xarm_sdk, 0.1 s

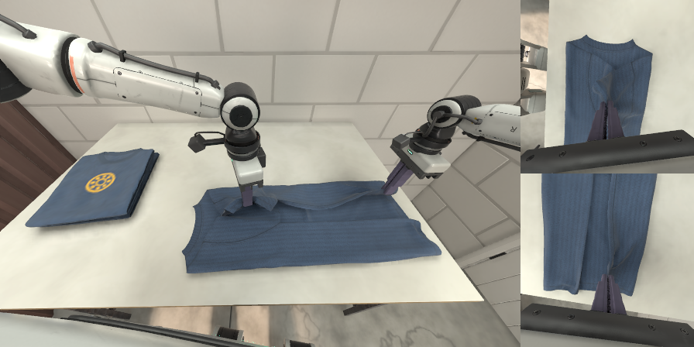R 552 -343 72, 0 0 -100, 98 18 0, 3. L 419 86 116, 0 1 -100, 90 43 0, 4. Base. Head 8 46. Camera 150 11 502, 69 10 -72, 14 -99 0
right.set_servo_cartesian([552.4, -342.9, 71.6, -180.0, 0.1, 100.5])
right.set_gripper_position(18)
left.set_servo_cartesian([419.1, 85.7, 115.6, -179.9, -0.4, 115.3])
left.set_gripper_position(27)
base.move(0.0, 0.0, 0.0)
head.move(8.1, 45.8)

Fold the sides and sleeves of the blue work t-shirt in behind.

right.set_servo_cartesian([541.7, -345.5, 60.6, -180.0, 0.1, 101.5])
right.set_gripper_position(35)
left.set_servo_cartesian([399.4, 81.9, 96.6, -179.9, -0.4, 116.8])
left.set_gripper_position(0)
